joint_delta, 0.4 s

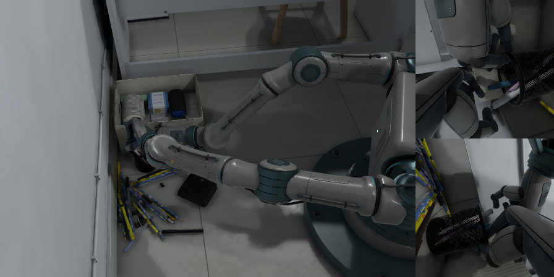R joints 100 -12 21 58 10 46 -82, 771 12 89, 69 -30 -66, 69 55 47, 0, tips 15 40 122, 17 56 121, 6 35 81, -9 30 73, -18 32 66. L joints 89 8 52 30 22 -21 -138, 840 64 138, 82 8 -56, -15 99 -8, 5, tips 18 -30 104, 18 -66 106, 6 -35 84, -9 -31 74, -18 -31 66. Torso joints 19. Camera 342 805 1190, 19 -60 -78, -96 -30 0

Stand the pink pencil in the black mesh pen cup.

Rt500501500i500500500m500499501r500500499l501500501 L515512498526498509500501t500500500i499499500m500499503r500499504l500498503
